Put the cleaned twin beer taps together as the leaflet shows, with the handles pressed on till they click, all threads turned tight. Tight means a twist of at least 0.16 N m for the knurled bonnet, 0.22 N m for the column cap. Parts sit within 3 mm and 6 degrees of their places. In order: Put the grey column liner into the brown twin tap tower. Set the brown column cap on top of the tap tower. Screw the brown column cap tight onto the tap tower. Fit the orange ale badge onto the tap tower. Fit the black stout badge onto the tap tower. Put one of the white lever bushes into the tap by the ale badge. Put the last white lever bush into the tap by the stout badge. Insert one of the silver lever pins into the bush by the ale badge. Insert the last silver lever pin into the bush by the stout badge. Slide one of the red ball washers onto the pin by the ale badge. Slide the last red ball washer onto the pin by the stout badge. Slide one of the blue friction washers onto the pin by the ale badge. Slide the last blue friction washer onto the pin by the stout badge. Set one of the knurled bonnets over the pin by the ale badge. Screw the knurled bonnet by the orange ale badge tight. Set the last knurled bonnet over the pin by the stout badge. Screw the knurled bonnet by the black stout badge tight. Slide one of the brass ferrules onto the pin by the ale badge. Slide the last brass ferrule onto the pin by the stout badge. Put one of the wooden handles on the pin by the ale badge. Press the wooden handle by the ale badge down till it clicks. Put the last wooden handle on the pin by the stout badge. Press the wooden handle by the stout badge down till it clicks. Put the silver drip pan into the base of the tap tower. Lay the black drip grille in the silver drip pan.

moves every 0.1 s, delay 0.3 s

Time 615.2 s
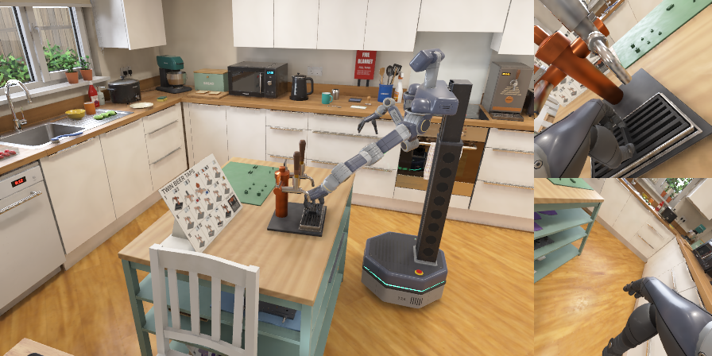C524 R673685858500600500405500530096t515488623i521606624m504606625r487607622l472604602e731692817 L551701611499600499597500476018t515476624i514431625m506455563r490457556l478458551e625651661

hold
Lt501486497i503515496
Lt499500500i500501500
Lt500501500i500499500
Lt500502500i500497500
Lt500503500i500496500
Lt500507500i500492500m500501503r500501502l500501501
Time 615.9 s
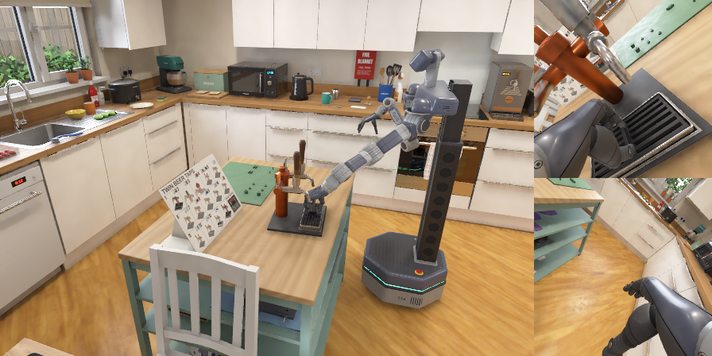C524 R673685858500600500405500530096t515488623i521606624m504606625r487607622l472604602e731692817 L552701611499600499597500476021t515478624i514430625m506455563r490457556l478458551e625651661

Lt500515500i500485500m500501506r501503503l501502505
Lt500515500i500485500r500502506l500501503
Lm500500506r500501504l501502505
Lm500500506r500500503l501501504
Lr500500502
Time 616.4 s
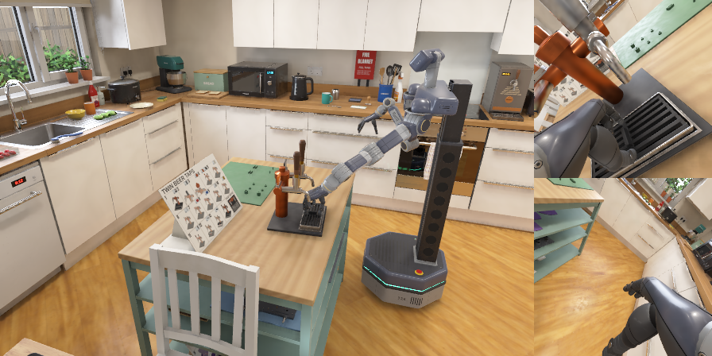C524 R673685858500600500405500530096t515488623i521606624m504606625r487607622l472604602e731692817 L552701611499600499597500476040t515491624i514416626m506456568r490460559l478460554e625651661

Lr500500502l501501502
Lr500500502l500500502
Lr500500502
L501493500r500500502
L501483501501500500500r500500502
L503475501501499500500e494491504
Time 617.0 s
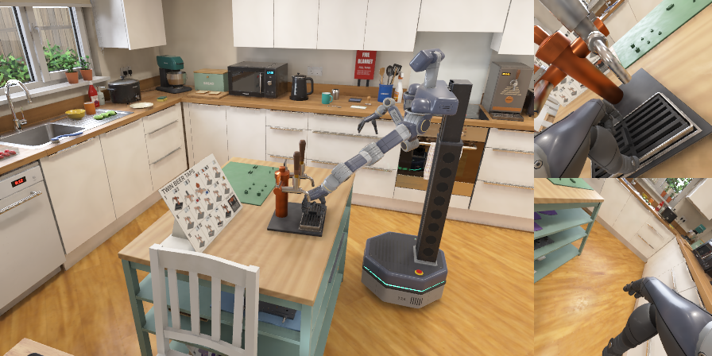C524 R673685858500600500405500530096t515488623i521606624m504606625r487607622l472604602e731692817 L552701611499600499597500476047t515496624i514411625m506456574r490460564l479461559e625651661

L506472499
L514473497500499500500
L527476494
L534476492
L533471490
